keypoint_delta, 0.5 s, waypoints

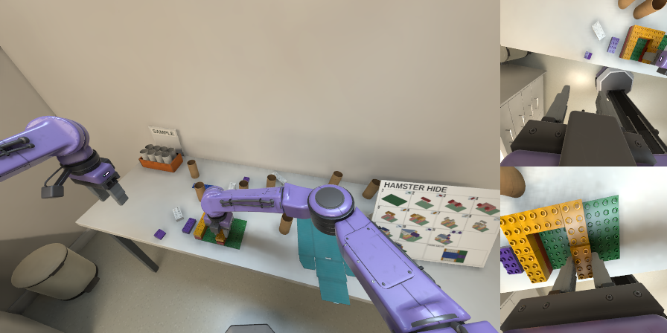R -112 663 335, 0 100 0, 97 0 -23, 30. L -399 411 312, 0 100 0, 97 0 -23, 51. Base. Camera 717, 0 68 74, 100 0 0

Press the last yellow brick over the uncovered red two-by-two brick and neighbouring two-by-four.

R500513500510500499490500503 L500500500 B500500500
